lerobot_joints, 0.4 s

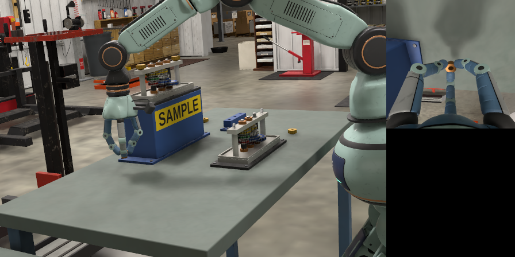R joints -6 47 65 -1 59 -37, 620 63 64, 1 0 -100, 74 67 1, 16, tips 0 -15 146, 14 8 146, -14 8 146. Torso joints 272. Base. Camera 262 1411 438, 12 -96 -23, -99 -11 -8
{"j1.pos": -5.6, "j2.pos": 47.3, "j3.pos": 65.3, "j4.pos": -0.7, "j5.pos": 58.7, "j6.pos": -36.5, "grip.pos": 11, "thumb_x.pos": 0.0, "thumb_y.pos": -15.1, "thumb_z.pos": 145.8, "index_x.pos": 14.0, "index_y.pos": 8.3, "index_z.pos": 145.8, "middle_x.pos": -14.4, "middle_y.pos": 8.0, "middle_z.pos": 145.8, "t1.pos": 272.3, "forward.pos": 0.0, "left.pos": 0.0, "turn_left.pos": 0.0}

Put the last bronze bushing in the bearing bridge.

{"j1.pos": -6.7, "j2.pos": 29.8, "j3.pos": 94.2, "j4.pos": -0.6, "j5.pos": 47.9, "j6.pos": -35.0, "grip.pos": 1, "thumb_x.pos": 0.0, "thumb_y.pos": -4.1, "thumb_z.pos": 140.3, "index_x.pos": -0.9, "index_y.pos": -1.0, "index_z.pos": 137.7, "middle_x.pos": 0.7, "middle_y.pos": -0.2, "middle_z.pos": 137.3, "t1.pos": 272.2, "forward.pos": -0.1, "left.pos": -0.1, "turn_left.pos": 0.0}
